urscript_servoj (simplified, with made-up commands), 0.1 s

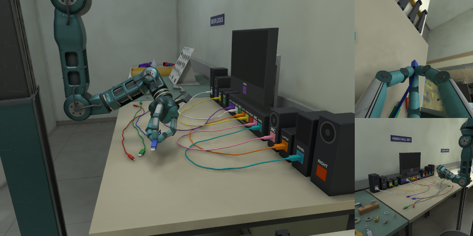R joints 15 -10 125 -43 -87 141, 247 -251 932, -50 -73 -46, -85 30 44, 2, tips 0 -9 153, 9 5 154, -7 4 152. Torso joints 695. Base. Camera 42 -922 1210, 36 88 -30, 92 -38 -3
servoj([0.2651, -0.1659, 2.1777, -0.7561, -1.5194, 2.4565])
rq_move(252)
set_thumb([0.000, -0.009, 0.153])
set_index([0.009, 0.005, 0.154])
set_middle([-0.007, 0.004, 0.152])
set_torso([0.695])
set_base([0.000, 0.000, 0.0000])

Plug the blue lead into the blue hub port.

servoj([0.1251, -0.1889, 2.1871, -0.7607, -1.4837, 2.4521])
rq_move(255)
set_thumb([0.000, -0.004, 0.150])
set_index([0.002, 0.001, 0.150])
set_middle([0.000, 0.000, 0.149])
set_base([0.000, 0.000, 0.0001])
